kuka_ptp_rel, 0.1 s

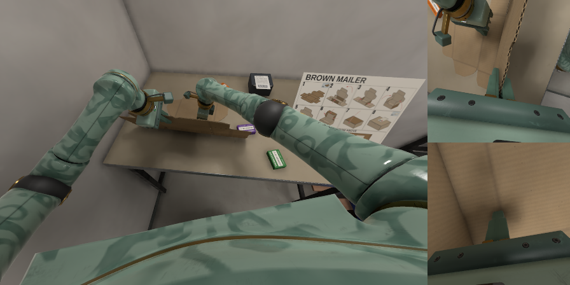R joints 69 -3 -71 31 86 -78 -19, 610 -35 796, 11 16 -98, 95 -30 6, 0. L joints 50 26 -44 108 86 -113 -19, 506 96 948, 29 -31 -91, -88 27 -38, 3. Torso joints 338. Base. Camera 132 -12 1359, 51 -9 -85, -17 -98 0

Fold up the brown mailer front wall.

R: PTP_REL {A1 0.29, A2 3.93, A3 0.44, A4 6.65, A5 1.02, A6 -3.48, A7 3.56}
R: GRIP(20.0)
L: PTP_REL {A1 -0.37, A2 0.41, A3 0.04, A4 0.62, A5 -0.06, A6 0.12, A7 0.09}
L: GRIP(0.1)
